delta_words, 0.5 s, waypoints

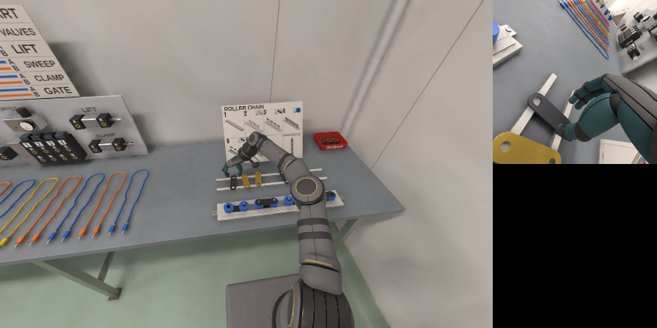R -60 618 585, -1 100 0, -100 -1 -1, 37, tips 13 15 104, 18 64 105, 3 64 105. Base. Head -8 43. Camera 670, 0 68 73, 100 0 0

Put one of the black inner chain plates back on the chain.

R left 3 down 35 near 12 open 1t500499500i500500500m500500500
